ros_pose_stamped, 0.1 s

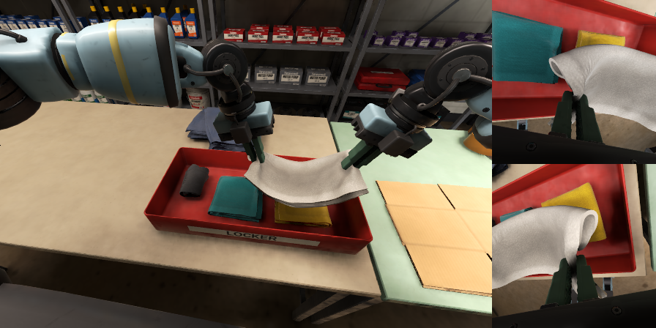R 500 -169 1041, 1 32 -95, -3 -95 -32, 9. L 506 33 1029, -1 -32 -95, -4 -95 32, 7. Base. Head 8 46. Camera 183 12 1338, 69 10 -72, 15 -99 0
right_pose: {position: {x: 0.5001, y: -0.1694, z: 1.0410}, orientation: {x: -0.987, y: 0.017, z: -0.003, w: 0.162}}
right_gripper: {position: 0.0086}
left_pose: {position: {x: 0.5061, y: 0.0329, z: 1.0287}, orientation: {x: 0.987, y: -0.021, z: -0.003, w: 0.161}}
left_gripper: {position: 0.0074}
base: {forward: 0.0000, left: 0.0000, turn_left: 0.000}
head: {pan: 0.148, tilt: 0.800}

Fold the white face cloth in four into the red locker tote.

right_pose: {position: {x: 0.5083, y: -0.1824, z: 1.0457}, orientation: {x: -0.987, y: 0.005, z: -0.001, w: 0.162}}
right_gripper: {position: 0.0045}
left_pose: {position: {x: 0.5111, y: 0.0133, z: 1.0150}, orientation: {x: 0.987, y: -0.010, z: -0.001, w: 0.161}}
left_gripper: {position: 0.0069}
base: {forward: -0.0001, left: -0.0002, turn_left: 0.000}
head: {pan: 0.148, tilt: 0.802}
